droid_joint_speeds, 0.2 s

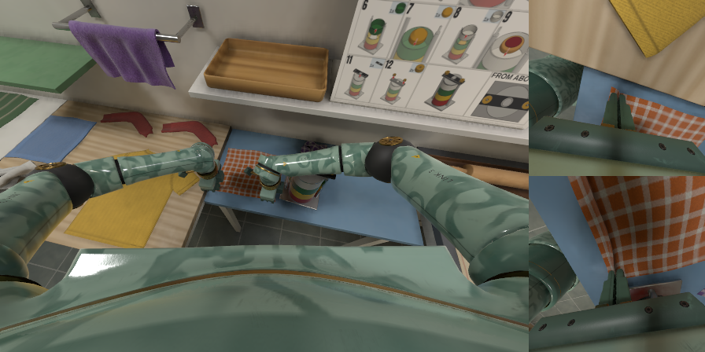R joints 63 9 -108 79 -141 82 -17, 369 -32 14, -2 -8 -100, 96 -27 0, 2. L joints 54 35 -90 85 80 -79 -16, 413 190 13, 0 0 -100, 99 -11 0, 2. Torso joints 423. Base. Camera 104 -1 662, 48 0 -88, -1 -100 0

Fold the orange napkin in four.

[0.03, 0.02, 0.04, 0.14, -0.11, 0.18, 0.03, 1.00, 0.04, 0.07, 0.00, 0.16, 0.03, -0.08, 0.07, 1.00, 0.002, 0.000, 0.000, 0.00]
